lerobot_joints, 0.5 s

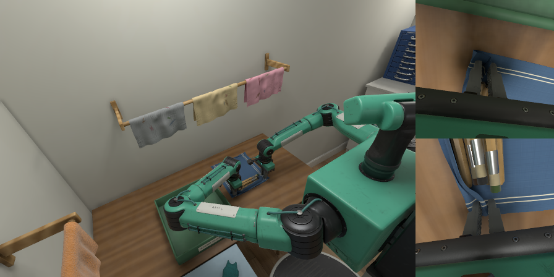R joints 83 22 -103 101 80 -75 -8, 527 -28 799, 0 1 -100, 100 -2 0, 11. L joints 78 44 -97 109 76 -78 -24, 531 184 798, 1 0 -100, 100 -2 1, 10. Torso joints 593. Base. Camera -103 559 1730, 74 -32 -60, -48 -87 -13
{"right_j1.pos": 83.3, "right_j2.pos": 21.6, "right_j3.pos": -103.5, "right_j4.pos": 100.6, "right_j5.pos": 80.4, "right_j6.pos": -75.1, "right_j7.pos": -7.9, "right_grip.pos": 10, "left_j1.pos": 77.6, "left_j2.pos": 43.5, "left_j3.pos": -96.5, "left_j4.pos": 109.0, "left_j5.pos": 75.5, "left_j6.pos": -78.3, "left_j7.pos": -23.8, "left_grip.pos": 10, "t1.pos": 592.8, "forward.pos": 0.0, "left.pos": 0.0, "turn_left.pos": 0.0}

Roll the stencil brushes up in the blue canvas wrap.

{"right_j1.pos": 83.4, "right_j2.pos": 21.6, "right_j3.pos": -103.5, "right_j4.pos": 100.7, "right_j5.pos": 80.2, "right_j6.pos": -75.2, "right_j7.pos": -7.7, "right_grip.pos": 2, "left_j1.pos": 77.5, "left_j2.pos": 43.5, "left_j3.pos": -96.5, "left_j4.pos": 108.9, "left_j5.pos": 75.7, "left_j6.pos": -78.3, "left_j7.pos": -23.9, "left_grip.pos": 0, "t1.pos": 592.8, "forward.pos": 0.0, "left.pos": 0.0, "turn_left.pos": 0.0}
